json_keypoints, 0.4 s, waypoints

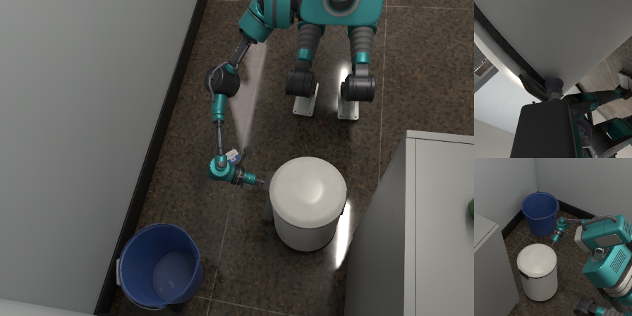R 585 -162 331, 0 92 -39, -36 -36 -86, 40. Camera 1072 -13 1546, -42 -20 -89, -19 97 -13
{"arm": {"points": [585.2, -272.4, 378.0, 595.7, -150.9, 357.1, 574.0, -172.7, 305.6]}}

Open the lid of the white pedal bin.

{"arm": {"points": [587.9, -267.2, 431.8, 595.7, -145.2, 413.1, 577.1, -166.8, 360.3]}}
